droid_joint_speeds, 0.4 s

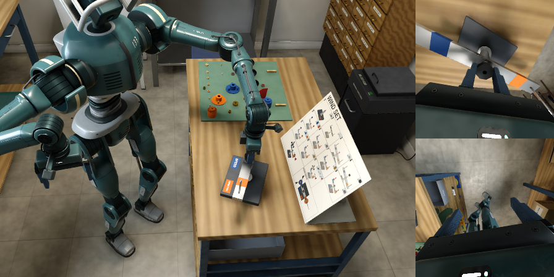R joints 136 101 -112 135 -80 112 -104, 257 -387 300, 0 -1 -100, -62 -78 1, 110. L joints 90 19 -104 62 97 -77 76, 580 124 154, 0 -1 -100, 55 -84 1, 34. Torso joints 493. Base. Camera 927 -685 1182, -37 56 -74, 81 58 4

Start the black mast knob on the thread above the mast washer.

[0.01, 0.00, 0.01, 0.00, 0.01, 0.01, 0.00, 0.00, -0.01, 0.01, 0.04, 0.01, -0.04, -0.03, -1.92, 1.00, -0.003, 0.000, 0.000, 0.000]
